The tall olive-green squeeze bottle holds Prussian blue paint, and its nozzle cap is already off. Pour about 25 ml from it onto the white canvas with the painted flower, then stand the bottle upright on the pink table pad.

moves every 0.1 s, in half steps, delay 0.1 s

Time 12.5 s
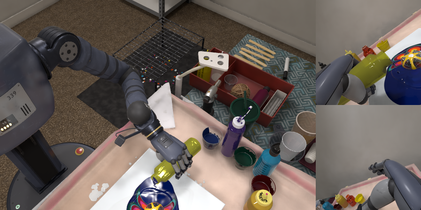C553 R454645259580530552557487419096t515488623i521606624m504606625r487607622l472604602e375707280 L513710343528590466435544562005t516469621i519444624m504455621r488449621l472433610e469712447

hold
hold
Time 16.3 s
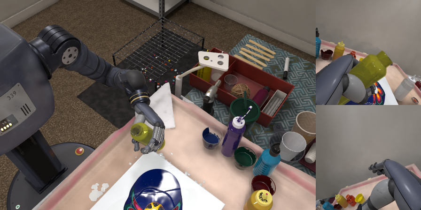C553 R454645259580530552557487419096t515488623i521606624m504606625r487607622l472604602e375707280 L487682350469540414410518541005t516469621i519444624m504455621r488449621l472433610e448719455

L456510522478504524500
L455518523478504524500
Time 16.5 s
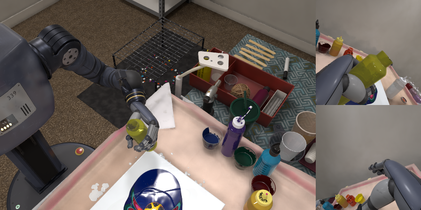C553 R454645259580530552557487419096t515488623i521606624m504606625r487607622l472604602e375707280 L482682352463527411409512541005t516469621i519444624m504455621r488449621l472433610e435720458

L448534523479504522500
L445548520481504521500
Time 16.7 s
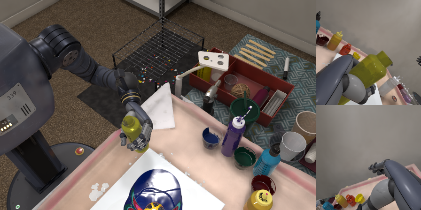C553 R454645259580530552557487419096t515488623i521606624m504606625r487607622l472604602e375707280 L478683354461518410409508541005t516469621i519444624m504455621r488449621l472433610e430719460

L453554514486502515500
L467556506493502507500e434484508
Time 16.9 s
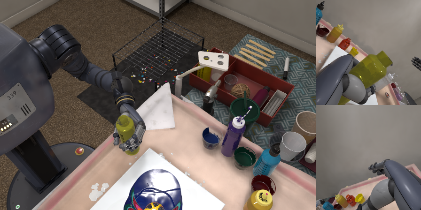C553 R454645259580530552557487419096t515488623i521606624m504606625r487607622l472604602e375707280 L471688357459508409409504542005t516469621i519444624m504455621r488449621l472433610e418717464

L481550504
L488540501
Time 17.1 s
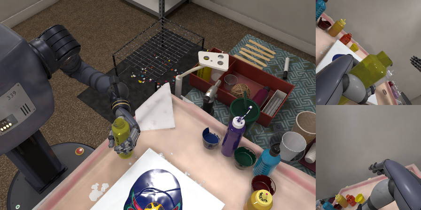C553 R454645259580530552557487419096t515488623i521606624m504606625r487607622l472604602e375706280 L468694357458503409409502542005t516469621i519444624m504455621r488449621l472433610e410715465

L496528501
L498516501
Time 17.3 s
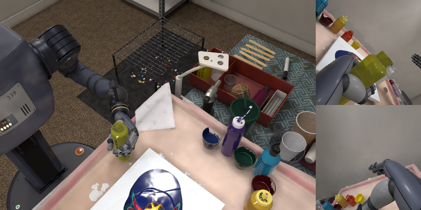C553 R454645259580530552557487419096t515488623i521606624m504606625r487607622l472604602e374706280 L466699357458503409409502542005t516469621i519444624m504455621r488449621l472433610e406714464

L500508500
hold
